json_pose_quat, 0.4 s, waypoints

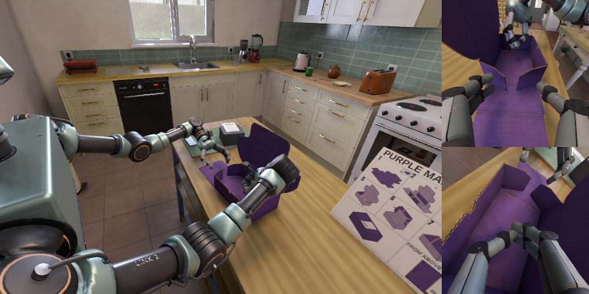R 646 5 920, 4 65 -76, 85 38 37, 0, tips 0 -5 143, 12 2 145, -12 1 146. L 644 186 921, 0 -93 -38, -100 0 0, 71, tips 0 45 145, 12 -43 146, -12 -44 147. Base. Camera 193 -442 1473, 50 69 -52, 82 -57 3
{"right": {"position": [0.646, 0.005, 0.920], "rotation": [0.150, -0.460, -0.818, -0.312], "gripper": 0.000, "thumb": [0.000, -0.005, 0.143], "index": [0.012, 0.002, 0.145], "middle": [-0.012, 0.001, 0.146]}, "left": {"position": [0.644, 0.186, 0.921], "rotation": [0.396, 0.585, -0.587, 0.394], "gripper": 0.071, "thumb": [0.000, 0.045, 0.145], "index": [0.012, -0.043, 0.146], "middle": [-0.012, -0.044, 0.147]}, "base": [0.000, 0.000, 0.000]}

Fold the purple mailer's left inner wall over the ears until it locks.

{"right": {"position": [0.646, 0.022, 0.864], "rotation": [0.152, -0.461, -0.812, -0.324], "thumb": [0.000, -0.006, 0.143], "index": [0.012, 0.003, 0.145], "middle": [-0.012, 0.003, 0.145]}, "left": {"position": [0.650, 0.160, 0.894], "rotation": [0.384, 0.594, -0.588, 0.393], "gripper": 0.072, "index": [0.012, -0.044, 0.146]}}
